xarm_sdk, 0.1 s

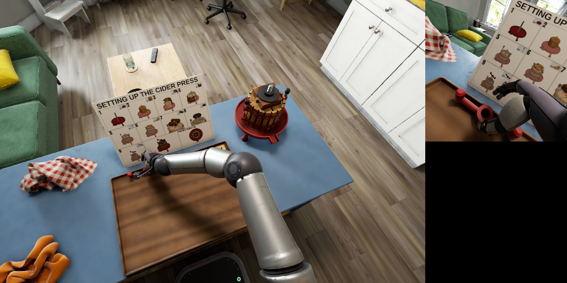R 605 94 61, 0 42 -91, 100 0 0, 56, tips 13 5 104, 20 73 105, 5 74 105, -8 34 55. Base. Camera 202 -45 850, 46 -17 -87, -34 -94 0
arm.set_servo_cartesian([604.8, 93.7, 61.0, 179.9, -25.0, 90.3])
arm.set_gripper_position(588)
arm.move_thumb(12.6, 5.2, 104.4)
arm.move_index(19.8, 73.4, 105.0)
arm.move_middle(5.2, 73.6, 105.0)
arm.move_ring(-8.5, 33.7, 55.3)
base.move(0.0, 0.0, 0.0)

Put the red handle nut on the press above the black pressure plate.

arm.set_servo_cartesian([602.2, 94.2, 35.2, 179.9, -25.1, 90.2])
arm.set_gripper_position(591)
arm.move_thumb(13.2, 4.6, 104.4)
arm.move_index(19.8, 73.0, 104.9)
arm.move_middle(5.2, 73.8, 105.0)
arm.move_ring(-8.4, 33.7, 55.4)
